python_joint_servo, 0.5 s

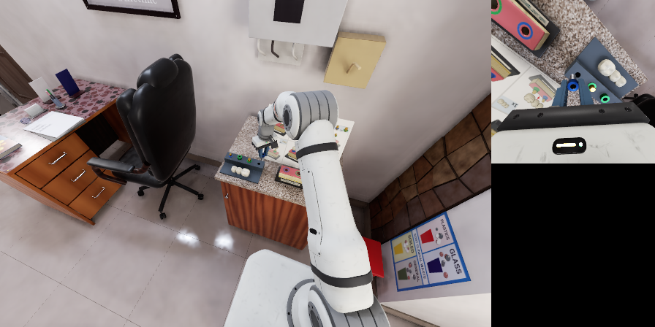R joints -30 53 80 0 47 -18, 611 321 124, 0 1 -100, -74 67 0, 19. Torso joints 548. Base. Camera -5 178 814, 59 23 -77, 36 -93 0
arm.servo_j([-0.525, 0.918, 1.403, 0.008, 0.818, -0.312])
arm.gripper.move(0.019)
torso.move(0.548)
base.move(0.000, 0.000, 0.000)

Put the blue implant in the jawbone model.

arm.servo_j([-0.420, 0.838, 1.553, 0.002, 0.754, -1.508])
arm.gripper.move(0.000)
